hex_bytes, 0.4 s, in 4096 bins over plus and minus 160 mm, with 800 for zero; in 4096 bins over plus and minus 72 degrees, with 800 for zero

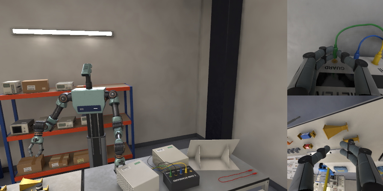R -887 708 1247, -8 92 -39, 99 12 7, 25, tips 0 -22 146, 12 20 147, -12 20 147. L -210 889 1242, 0 100 0, 82 0 57, 5, tips 0 11 145, 12 -11 146, -12 -11 146. Base. Camera 939, 0 19 98, 100 2 0

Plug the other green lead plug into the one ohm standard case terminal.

8037FF7FD800800800CD48008008008008008008008008007C2806811800800800FFF800800800800800800800800800800800800
